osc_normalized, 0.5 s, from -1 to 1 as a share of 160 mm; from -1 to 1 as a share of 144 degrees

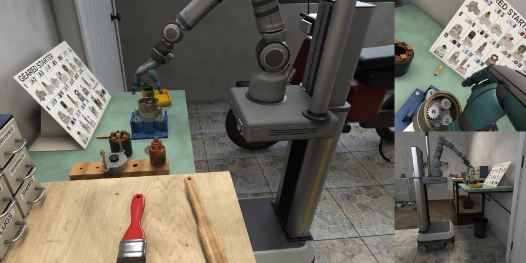R 492 2 980, -3 14 -99, 99 -13 -5, 59, tips 12 -9 104, 12 88 104, 5 37 62. Base. Camera 406 919 1379, -8 -84 -53, -100 10 0

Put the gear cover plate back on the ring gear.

[0.004, -0.006, 0.083, -0.048, 0.002, -0.131, -0.46, 0.000, 0.000, 0.000, 0.000, 0.000, 0.000, 0.000, 0.000, 0.000, 0.000, 0.000, 0.000]
